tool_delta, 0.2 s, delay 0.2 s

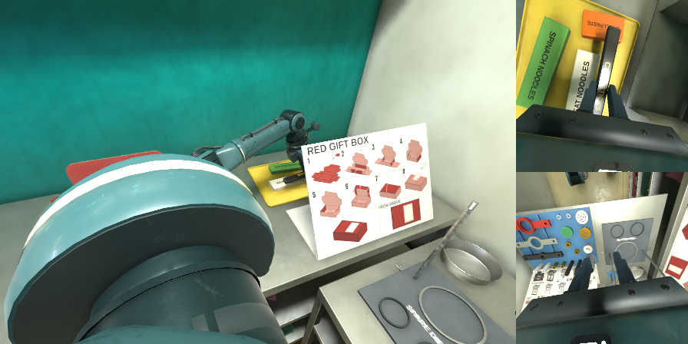R 347 264 46, 8 100 4, -46 0 89, 40. L 175 440 627, 36 93 10, 40 -5 -92, 21. Base. Head 63 35. Camera 518, 0 58 81, 100 0 0

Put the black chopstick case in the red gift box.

R500500500 L533473500525516502493 B500500500
